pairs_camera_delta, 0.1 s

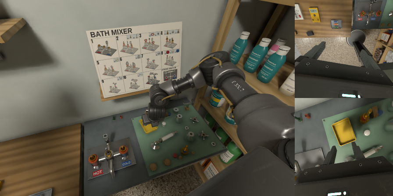R 19 143 796, -11 42 90, 96 -20 20, 48. L -401 100 238, 0 73 69, 100 -5 5, 110. Base. Head -27 43. Camera 767, 0 -73 -69

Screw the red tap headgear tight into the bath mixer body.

R: position x=+36 y=-18 z=+34 rotation rx=+5.5 ry=+3.0 rz=+4.7 | L: position x=+0 y=+0 z=+0 | base forward=+0 left=+0 turn_left=+0.0 | head pan=+0.1 tilt=+0.0
